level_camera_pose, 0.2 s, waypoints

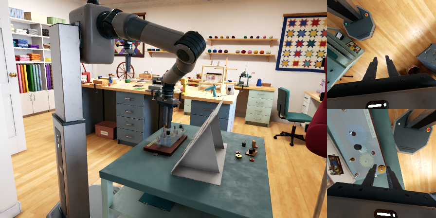R 32 374 1133, 0 100 0, -65 -1 76, 37. L -289 103 1714, 0 100 0, -46 0 89, 31. Base. Camera 442, 1 24 97, 100 -4 0
R508594533500600500435499576037 L428526678500600500454500589031 B500500500

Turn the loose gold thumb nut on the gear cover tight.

R508594533500600499406500533037
